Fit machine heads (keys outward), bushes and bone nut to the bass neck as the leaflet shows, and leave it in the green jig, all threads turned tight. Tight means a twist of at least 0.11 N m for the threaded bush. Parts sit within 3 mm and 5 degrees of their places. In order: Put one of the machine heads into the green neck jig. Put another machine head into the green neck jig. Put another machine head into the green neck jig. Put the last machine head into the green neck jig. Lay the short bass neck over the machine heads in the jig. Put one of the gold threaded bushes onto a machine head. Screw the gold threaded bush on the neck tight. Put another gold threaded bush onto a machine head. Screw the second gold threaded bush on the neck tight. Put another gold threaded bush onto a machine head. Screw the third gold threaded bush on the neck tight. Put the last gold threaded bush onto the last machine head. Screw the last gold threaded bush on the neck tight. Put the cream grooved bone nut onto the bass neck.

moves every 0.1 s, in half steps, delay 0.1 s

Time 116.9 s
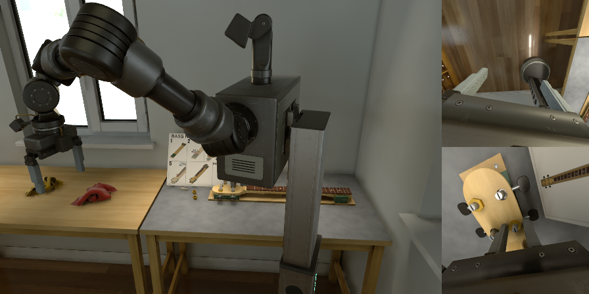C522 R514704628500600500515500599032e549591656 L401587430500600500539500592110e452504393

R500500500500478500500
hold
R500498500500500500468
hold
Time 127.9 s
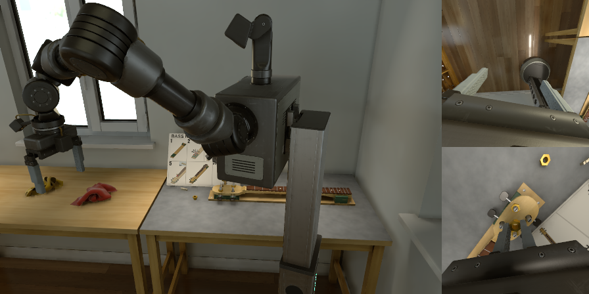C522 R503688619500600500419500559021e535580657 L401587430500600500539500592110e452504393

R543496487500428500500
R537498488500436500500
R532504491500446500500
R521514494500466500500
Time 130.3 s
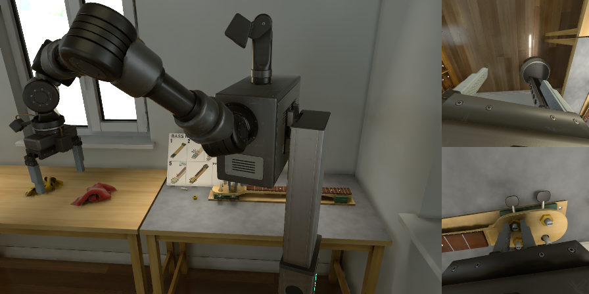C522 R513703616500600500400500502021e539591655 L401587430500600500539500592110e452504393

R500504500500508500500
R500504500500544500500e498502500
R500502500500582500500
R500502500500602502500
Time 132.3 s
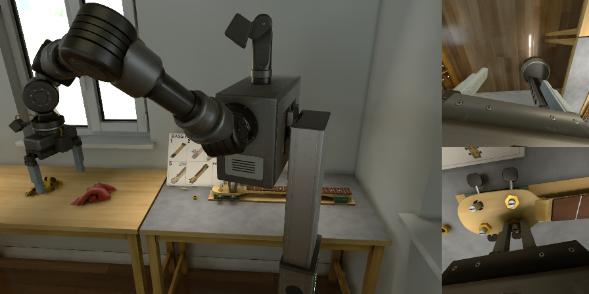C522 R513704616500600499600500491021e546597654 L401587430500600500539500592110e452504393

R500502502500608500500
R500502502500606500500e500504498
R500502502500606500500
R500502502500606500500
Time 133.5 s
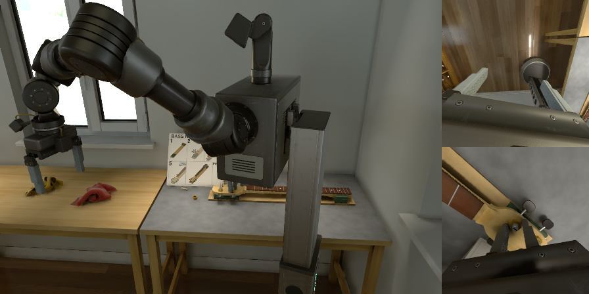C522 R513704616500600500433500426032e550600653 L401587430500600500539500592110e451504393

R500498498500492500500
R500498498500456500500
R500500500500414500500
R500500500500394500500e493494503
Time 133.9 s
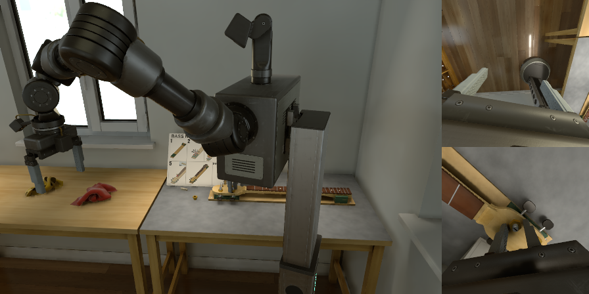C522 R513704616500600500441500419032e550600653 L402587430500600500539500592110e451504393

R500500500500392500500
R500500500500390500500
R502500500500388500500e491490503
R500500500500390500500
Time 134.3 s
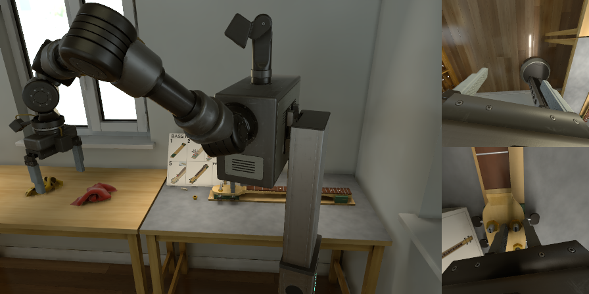C522 R513704616500600500516500401032e549599654 L401587430500600500539500592110e452504393

R500498500500390500500
R500500500500392500500
R500500500500390500500
R500500500500390500500e489492502
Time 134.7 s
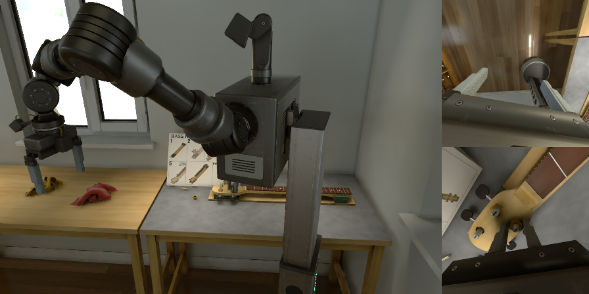C522 R513704616500600500587500451032e547597654 L401587430500600500539500592110e451504393

R500500498500388500500
R500498500500388500500
R502500500500390500500
R500500500500390500500e491490505
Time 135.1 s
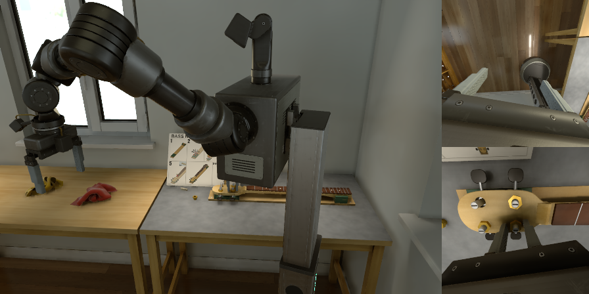C522 R513704616500600500598500520032e545596654 L401587430500600500539500592110e451504393

R500500500500390500500
R500498500500390500500
R500500500500390500500
R500500498500390500500e489492502
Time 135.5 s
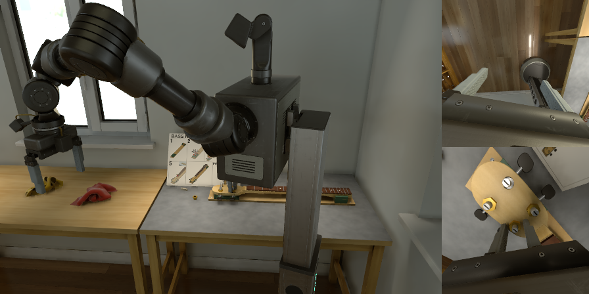C522 R513704616500600500544500590032e543595655 L401587430500600500539500592110e452504393

R500500500500390500500
R500498500500390500500
R500500500500390500500
R500500500500390500500e489490502
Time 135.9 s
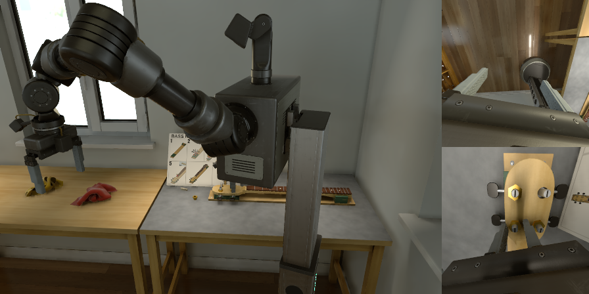C522 R513704616500600500476500597032e542594655 L401587430500600500539500592110e452504393

R500500500500390500500
R500498500500390500500
R500500500500396500500
R500500500500434500500e492494501
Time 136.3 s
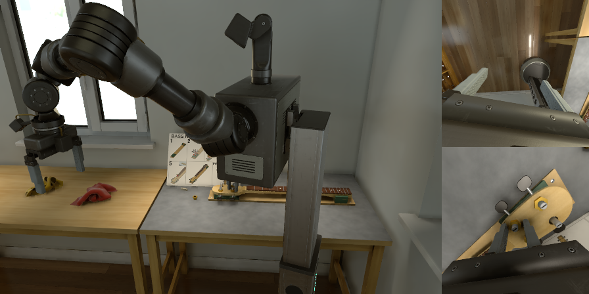C522 R513704616500600500413500550032e540592655 L401587430500600500539500592110e452504393

R500500500500476500500
hold
R502500500500500500468
hold
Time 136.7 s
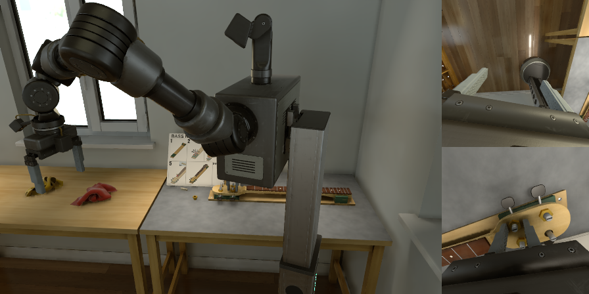C522 R513704616500600500403500522032e538591655 L401587430500600500539500592110e452504393

hold
hold
hold
hold
R500500500500546500500
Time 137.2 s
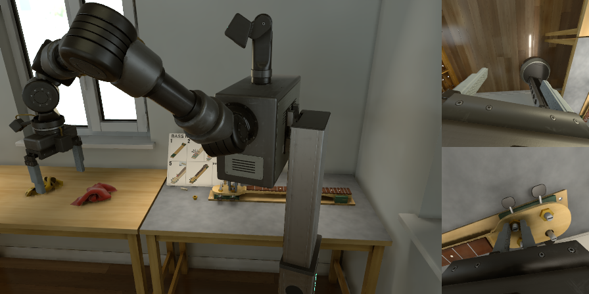C522 R513704616500600500403500522021e539591655 L401587430500600500539500592110e452504393

R500500500500590500500
R500500500500608502500
R498500500500610502500e508504499
R498500502500612500500
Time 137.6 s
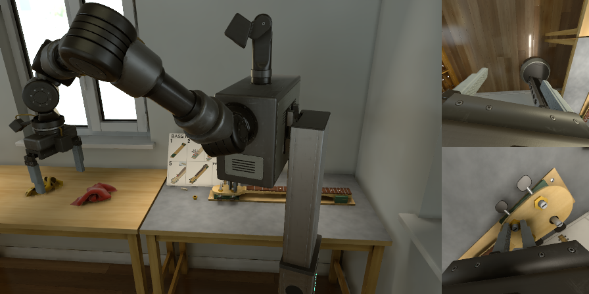C522 R513704616500600500426500567021e541593655 L401587430500600500539500592110e452504393

R498500502500610500500
R498500502500610500500
R498500502500610502500
R498500502500610502500e508504499
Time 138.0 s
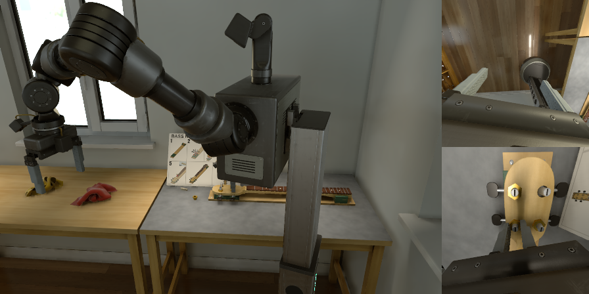C522 R513704616501600500508500600021e543594655 L402587430500600500539500592110e451504393

R498500502502610500500
R498500502502610500500
R498500502500610500500
R500500502500610500500
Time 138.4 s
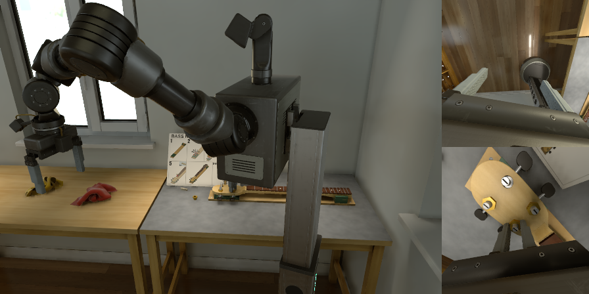C522 R513704616500600500577500564021e545596655 L401587430500600500539500592110e452504393

R500500502500610500500e506504499
R500500502502610500500
R500500502502610500500
R500500502500610500500
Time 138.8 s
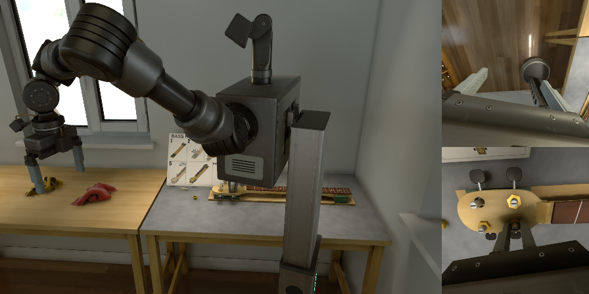C522 R513704616500600500600500498021e546597654 L402587430500600500539500592110e452504393

R500500502500610500500e506504499
R500500502500612500500
R500500502500612500500
R500500502500610500500
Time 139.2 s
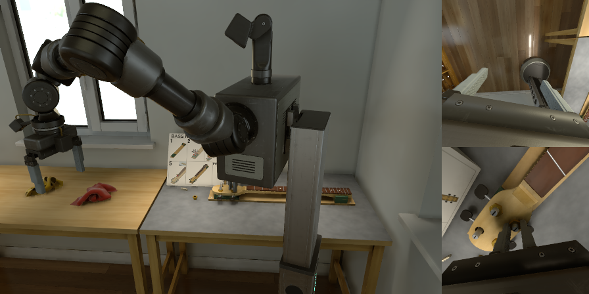C522 R513704616500600500568500427021e547598654 L402587430500600500539500592110e452504393

R500500502500610500500e504504499
R500500502500610500500
R500500502500610500500
R500500502502610500500
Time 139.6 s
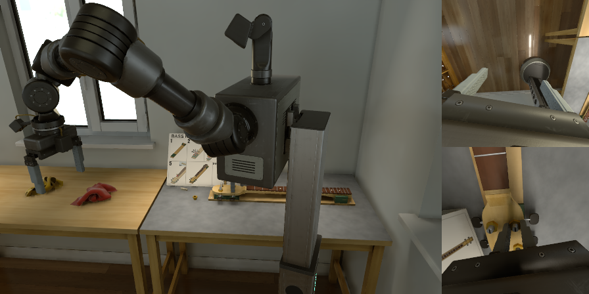C522 R513704616500600499494499400021e549599654 L401587430500600500539500592110e452504393

R500500502502602500511e504502499
R500500502500566500500
R500500500500526500500
hold
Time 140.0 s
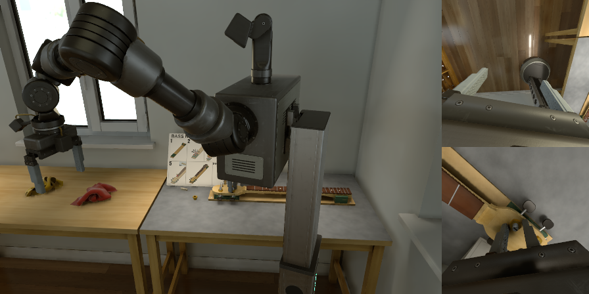C522 R513704616500600500433500426032e550600653 L401587430500600500539500592110e451504393

R500500500500492500500
R500500500500454500500
R500500500500414500500
R500500500500394500500
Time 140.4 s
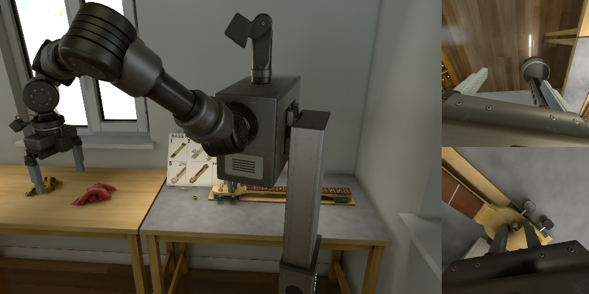C522 R513704616500600500441500419032e550600653 L401587430500600500539500592110e451504393

R500500500500390500500e491494503
R500500500500388500500
R500500500500388500500
R500500500500390500500e493490505
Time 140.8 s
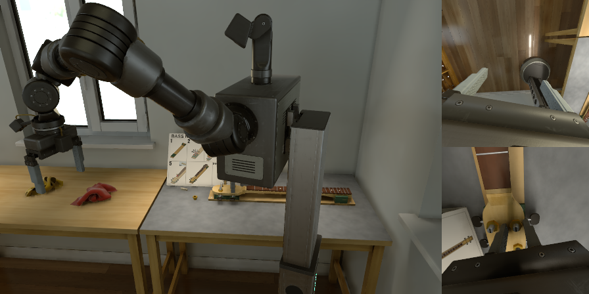C522 R513704616500600500516500401032e548599654 L401587430500600500539500592110e452504393

R500500500500390500500
R500500498500390500500
R500500498500390500500
R500500500500390500500e491492503
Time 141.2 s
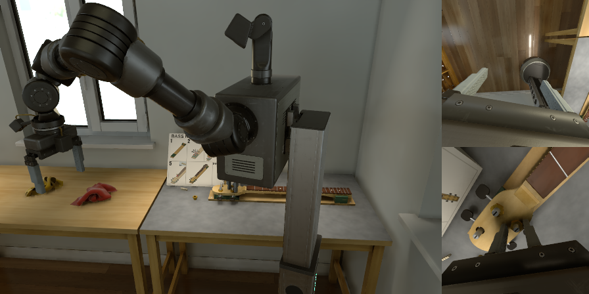C522 R513704616500600500588500452032e547598654 L401587430500600500539500592110e452504393

R500498500500390500500
R500498500500388500500
R502500498500388500500
R500500500500390500500e491492503
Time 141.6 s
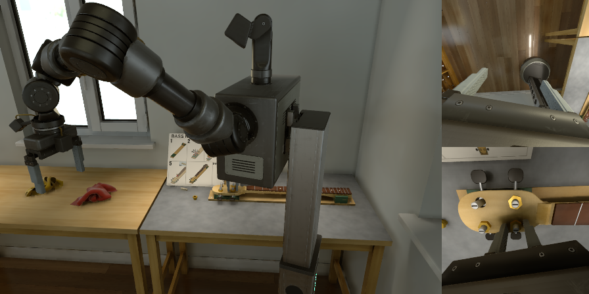C522 R513704616500600500598500520032e545596654 L401587430500600500539500592110e452504393

R500500500500392500500
R500500500500390500500
R500500500500390500500e493492503
R500500500500390500500
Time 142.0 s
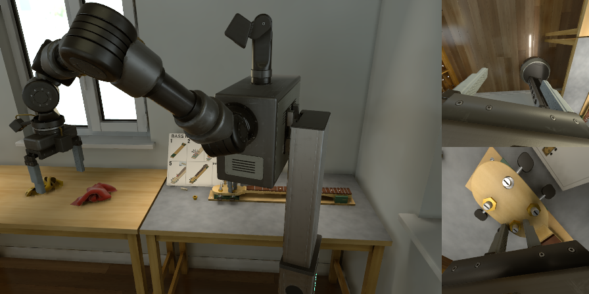C522 R513704616500600500554500584032e544595655 L401587430500600500539500592110e452504393

R500500500500388500500e489490502
R500500500500390500500
R500500500500390500500
R500500500500390500500e489492502
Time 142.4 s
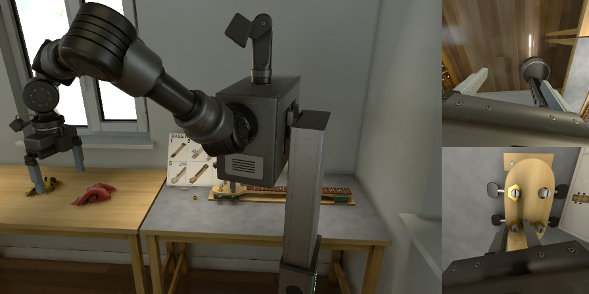C522 R513704616500600500476500597032e541594655 L401587430500600500539500592110e451504393

R500498500500388500500
R500498500500388500500
R502500500500396500500
R500500500500436500500
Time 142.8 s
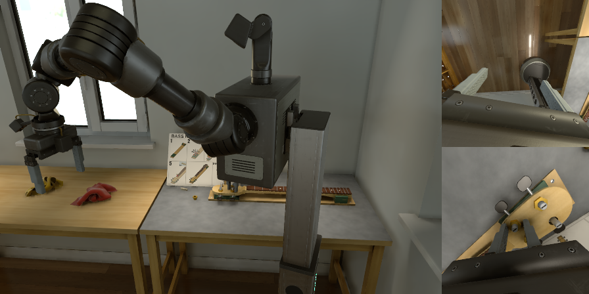C522 R513704616500600500413500550032e539592655 L401587430500600500539500592110e452504393

R500500500500476500500
hold
R502500500500500500468
hold
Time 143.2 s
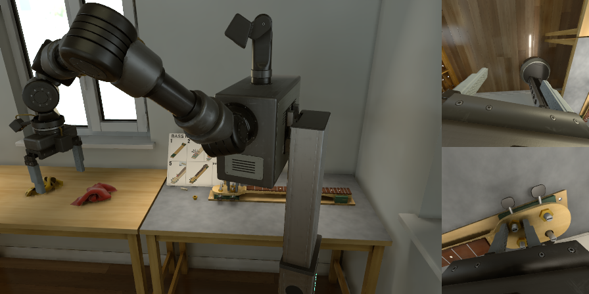C522 R513704616500600500403500523032e539592655 L401587430500600500539500592110e452504393

R500500500
hold
hold
hold
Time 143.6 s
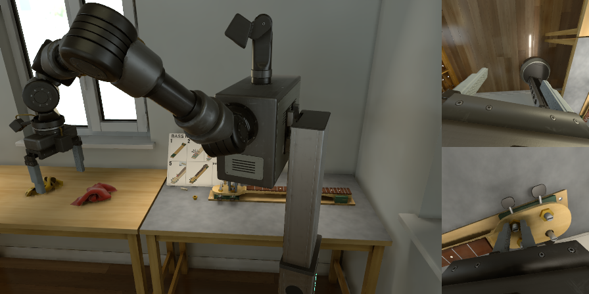C522 R513704616500600500403500523021e539592655 L402587430500600500539500592110e452504393

hold
R500500500500546500500e500500500
R500500500498590500500
R500500500498608500500
R500500500500608500500
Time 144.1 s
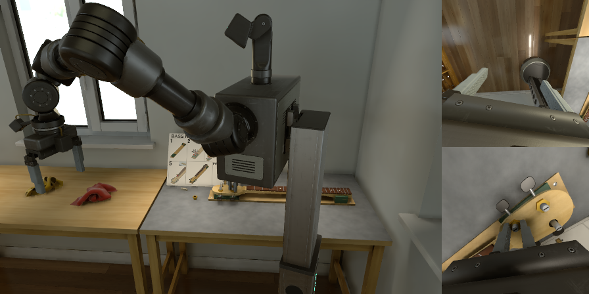C522 R513704616500600500420500560021e540592655 L401587430500600500539500592110e452504393

R498500500500610500500e504504499
R498500502500610500500
R498500502500610500500
R498500502502612502500
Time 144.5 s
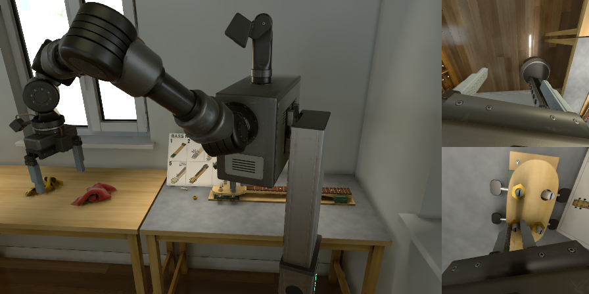C522 R513704616501600500488501599021e541593655 L402587430500600500539500592110e451504393

R498500502502610502500
R498500502500610500500e506506499
R498500502500610500500
R500500502502610502500
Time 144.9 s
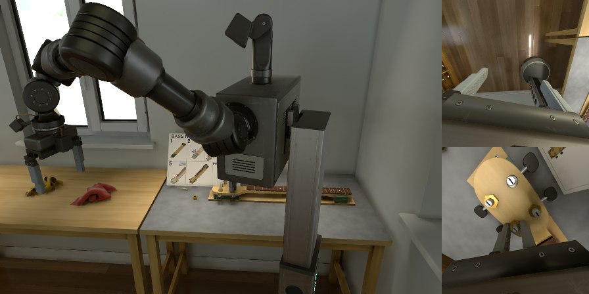C522 R513704616501600500570500571021e544595655 L402587430500600500539500592110e452504393

R500500502502612502500e508504499
R500500502500610500500
R500500502500610500500
R500500502500610500500
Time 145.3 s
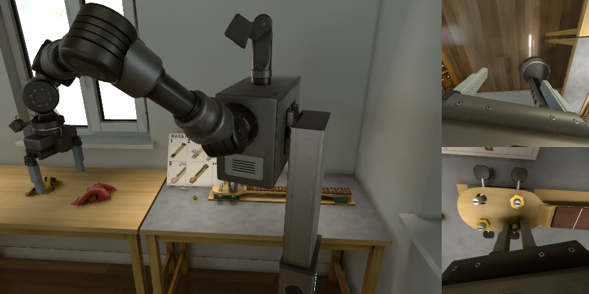C522 R513704616500600500600500508021e545596655 L401587430500600500539500592110e452504393

R500500502500610500500
R500500502502612500500
R500500502502610500500e504504499
R500500502500610500500
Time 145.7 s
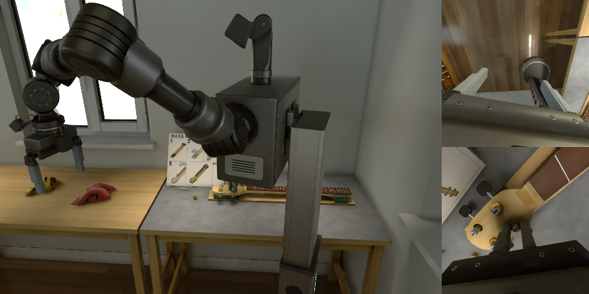C522 R513704616500600500575500434021e547598654 L401587430500600500539500592110e452504393

R500500502500612500500
R500500502500612500500
R500500502500610500500e506504499
R500500502500610500500
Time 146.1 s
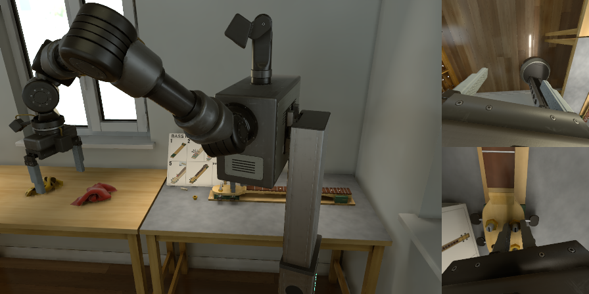C522 R513704616500600499504499400021e549599654 L401587430500600500539500592110e452504393

R500500502502610500500
R500500502502602500511
R500500502500566500500
hold
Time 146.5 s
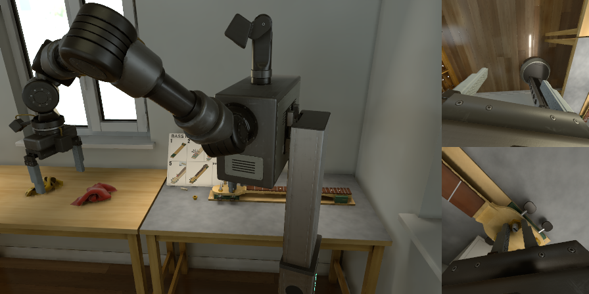C522 R513704616500600500435500424031e550601653 L401587430500600500539500592110e452504393

R502500500500504500500
R500500498500492500500
R500500498500458500500e491492503
R500500500500420500500
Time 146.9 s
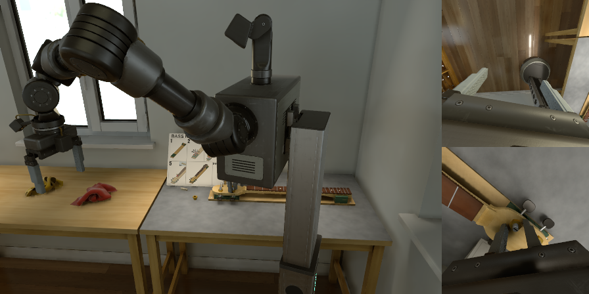C522 R513704616500600500435500424032e551601653 L401587430500600500539500592110e452504393

R500500500500400500500
R500500500500396500500
R500500500500394500500
R500500500500396500500e491492503
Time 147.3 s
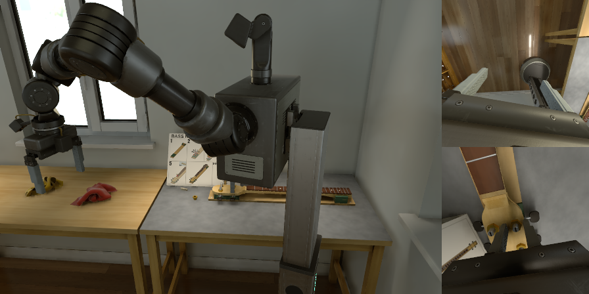C522 R513704616500600500501500400032e549599653 L401587430500600500539500592110e452504393

R500500500500396500500
R500500500500396500500
R502500498500394500500
R500500500500396500500e491494503
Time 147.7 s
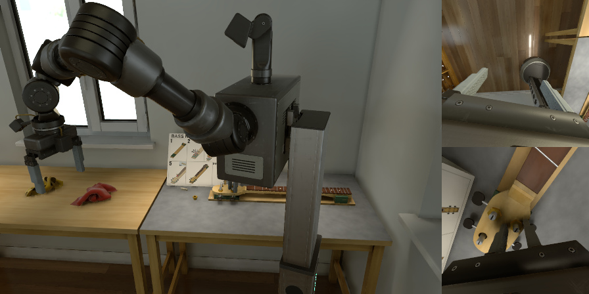C522 R513704616500600500570499429032e548598654 L401587430500600500539500592110e451504393

R500498500500396502500
R500500500500396502500
R500500500500396500500e489492502
R500500500502394500500
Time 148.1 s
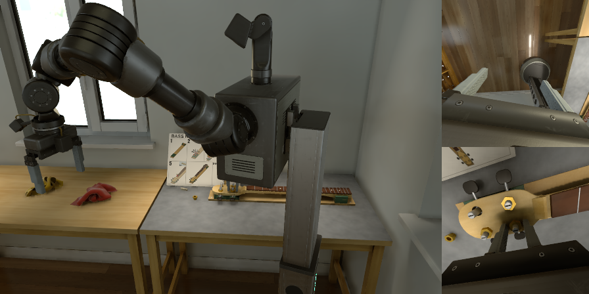C522 R513704616500600500600500497032e547597654 L401587430500600500539500592110e452504393

R500498500502396500500
R500500498500396500500
R500500500500396500500e489492502
R500500500500396500500
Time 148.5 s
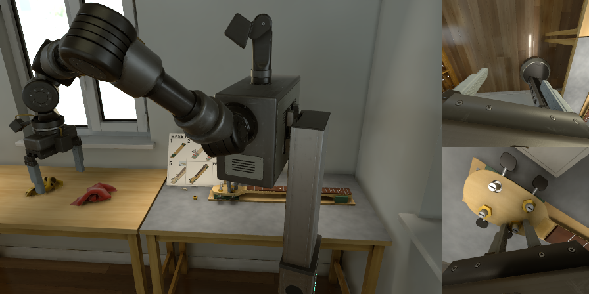C522 R513704616500600500575500566032e545596655 L401587430500600500539500592110e452504393

R500498500500396500500
R500500500500398500500
R500500500500396500500
R502500500500402500500e487488502
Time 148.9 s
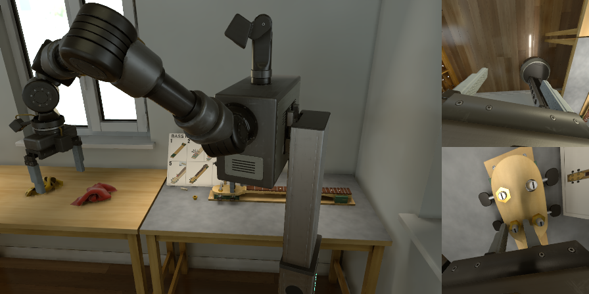C522 R513704616500600500508500600032e543595655 L401587430500600500539500592110e452504393

R500500500500438500500
hold
R500500500500496500500
R502498500500500500468
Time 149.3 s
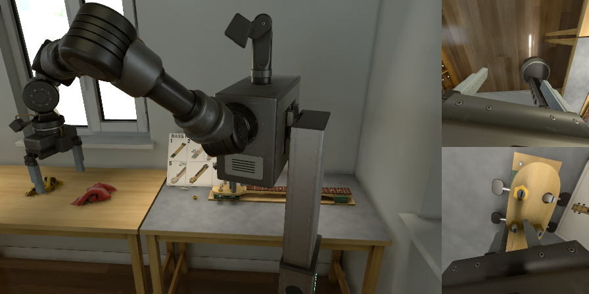C522 R513704616500600500471500596032e541593655 L401587430500600500539500592110e452504393

hold
R500500500
hold
R500500502500508500500
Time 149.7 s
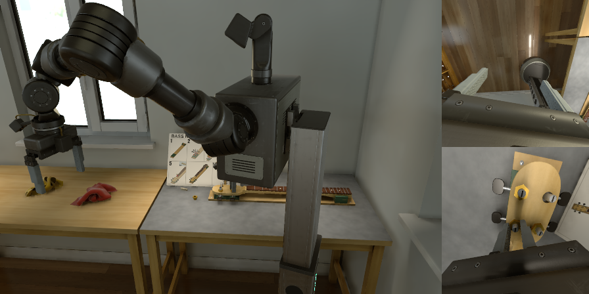C522 R513704616500600500471500596021e541593655 L402587430500600500539500592110e452504393

R500500502500542500500
R500500502500580500500
R500502502500600500500
R500502502500602500500
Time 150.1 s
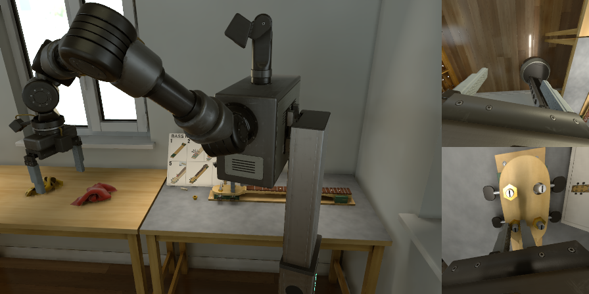C522 R513704616500600500518500598021e543594655 L401587430500600500539500592110e452504393

R500502502500604500500
R500502502500602500500e504504499
R500502502500604500500
R500502502500602500500
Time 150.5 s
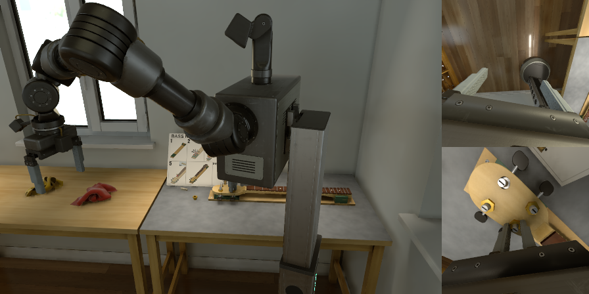C522 R513704616500600499574500567021e544595655 L402587430500600500539500592110e452504393

R500502502500602500500
R500502502500604500500
R500502502502602500500
R500502502502602500500e504506499
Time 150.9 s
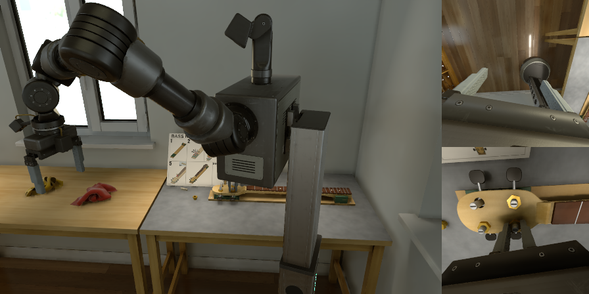C522 R513704616500600499600500498021e546597654 L402587430500600500539500592110e452504393

R500502502500602500500
R500502502500604500500
R500502502500604500500
R500502502500604500500e504504499
